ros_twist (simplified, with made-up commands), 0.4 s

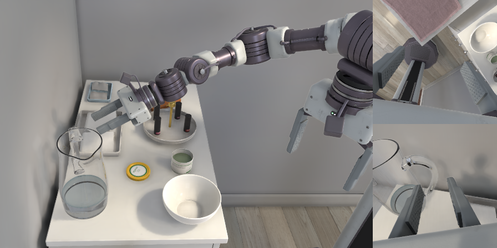R 646 -629 172, 86 -29 -41, -27 -96 12, 42. L 505 -102 363, 0 0 -100, 0 -100 0, 104. Camera 1019 55 771, -58 -55 -60, -74 66 10

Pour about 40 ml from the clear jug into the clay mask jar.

right_twist: {linear: {x: 0.026, y: -0.008, z: -0.014}, angular: {x: 0.00, y: 0.00, z: 0.00}}
right_gripper: {position: 0.042}
left_twist: {linear: {x: 0.000, y: 0.000, z: 0.000}, angular: {x: 0.00, y: 0.00, z: 0.00}}
left_gripper: {position: 0.104}
